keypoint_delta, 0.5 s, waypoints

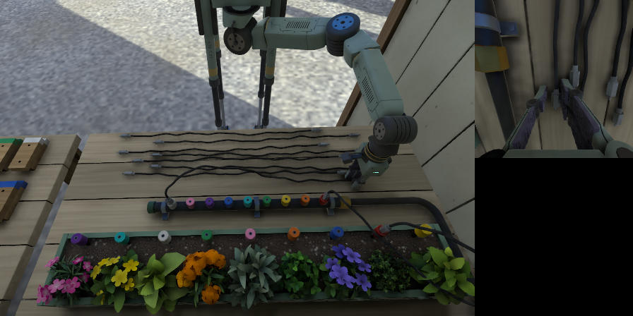R 364 697 375, 0 100 0, 2 0 100, 24. Base. Camera 716, -2 83 55, 100 2 0

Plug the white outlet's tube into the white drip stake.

R500500500500500524500500476 B500500500
